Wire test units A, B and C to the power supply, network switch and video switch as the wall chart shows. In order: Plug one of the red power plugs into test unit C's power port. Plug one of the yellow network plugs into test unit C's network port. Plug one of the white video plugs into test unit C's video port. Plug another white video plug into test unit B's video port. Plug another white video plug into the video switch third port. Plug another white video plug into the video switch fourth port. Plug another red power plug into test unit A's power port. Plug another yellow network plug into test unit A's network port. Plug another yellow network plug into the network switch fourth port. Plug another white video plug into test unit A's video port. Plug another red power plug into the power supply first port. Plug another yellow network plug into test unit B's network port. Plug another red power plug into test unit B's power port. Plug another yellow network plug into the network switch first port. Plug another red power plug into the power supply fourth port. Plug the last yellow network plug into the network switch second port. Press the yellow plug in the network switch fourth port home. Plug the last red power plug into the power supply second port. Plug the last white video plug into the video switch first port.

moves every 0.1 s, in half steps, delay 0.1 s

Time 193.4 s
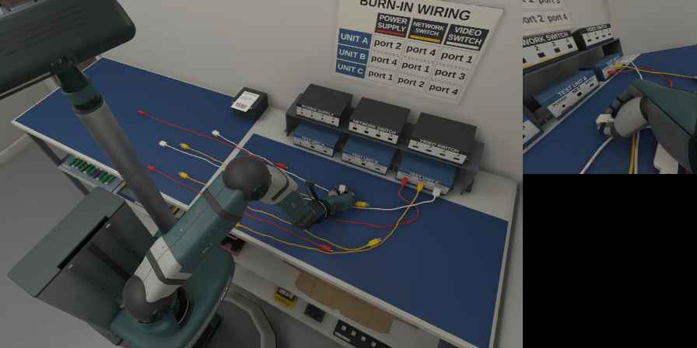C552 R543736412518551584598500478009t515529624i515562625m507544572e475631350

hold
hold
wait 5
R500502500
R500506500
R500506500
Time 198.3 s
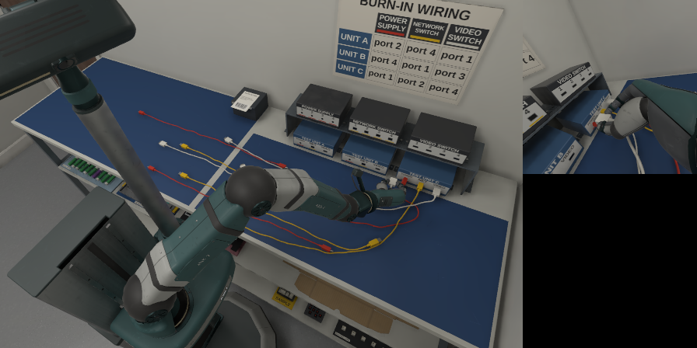C552 R578711399534547581592500461008t516530624i516561625m507545563e478626338

B478500500
B464500500
B452500501
B445500501
B442500501
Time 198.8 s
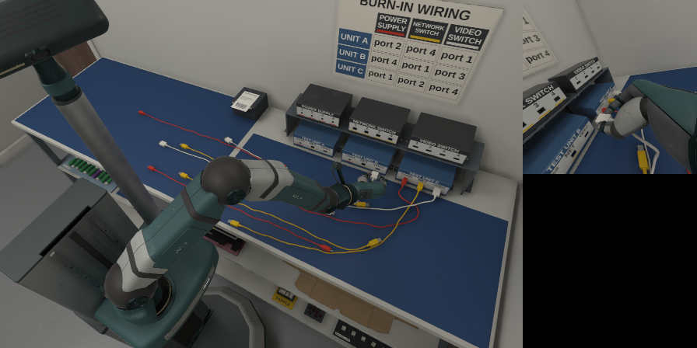C552 R560711409534547582592500461008t516531624i516561625m507545563e460626349

B444500500
B450500500
B460500500
B472500500
B487500500
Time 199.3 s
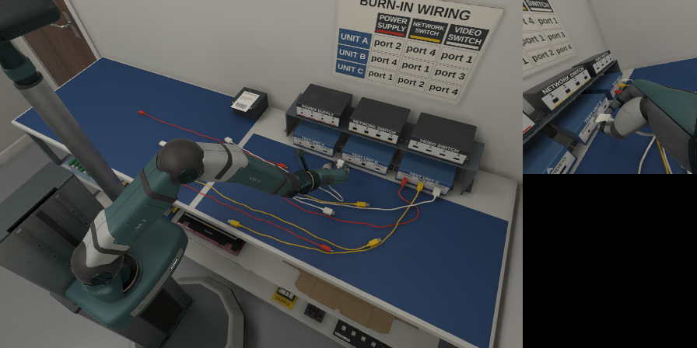C552 R538711421534547581592500461008t516531624i516561625m507545563e439626361

hold
hold
R500500500 B500500500
hold
hold
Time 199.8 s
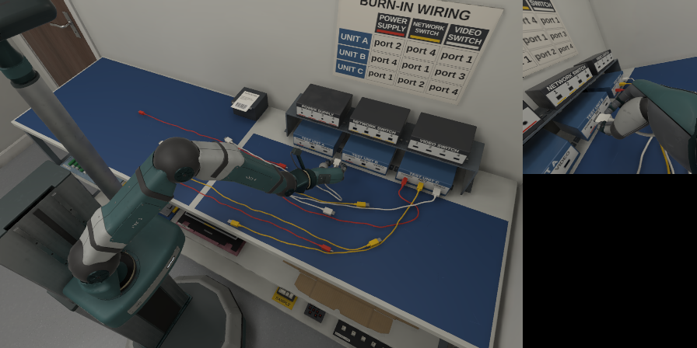C552 R538711422534547582592500461008t516531624i516561625m507545563e438626361

hold
R531518494500504500500
R565536488501506498500
R593554483503508499500
R608562481503510499500
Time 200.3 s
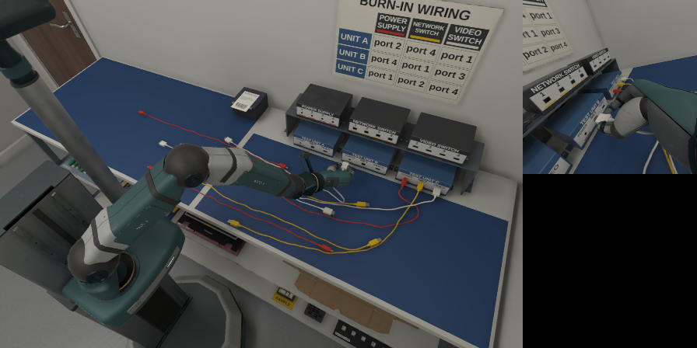C552 R550718420538546580591500458008t516531624i516561625m507545563e445637362

R607560483503510499500
R597554489
R570540505
R541524521502500496500
R518510515
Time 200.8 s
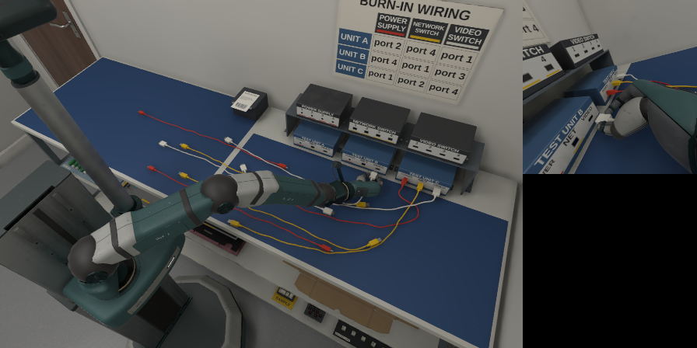C552 R571731421541545579589500454008t516531624i516561625m507545563e454661362

R505502502
hold
hold
R502498501499500502500
R504498502
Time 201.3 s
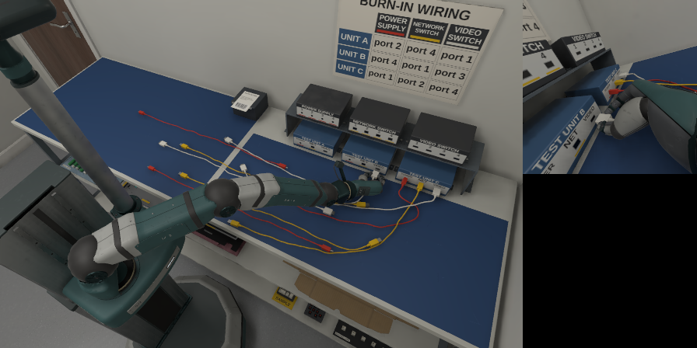C552 R573731422541544580589500454008t516531624i516561625m507545563e455666363

R503498503
R503500503
R503500503
R503500503
R503500503
